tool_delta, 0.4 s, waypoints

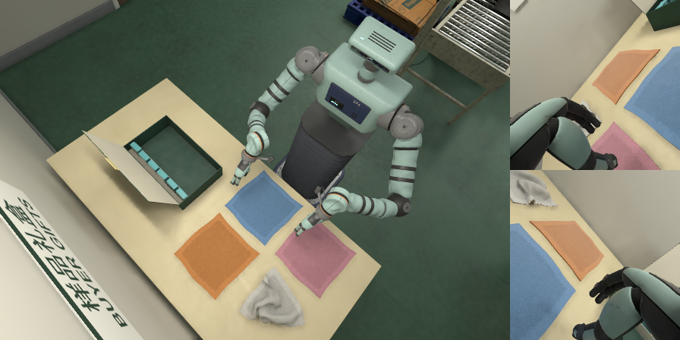R 25 1131 463, -3 100 -2, -65 -3 -76, 41, tips 12 12 104, 18 66 105, 4 66 105. L 270 1119 260, -7 100 -5, 76 8 64, 42, tips 13 -12 104, 18 -66 105, 3 -67 105. Base. Camera 1257, 7 91 41, 100 -7 0

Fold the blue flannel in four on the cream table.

R518553548503501506496t500501500i500498500m500498500 L540438552494499492498t500499500i500501500m500501500 B500500500
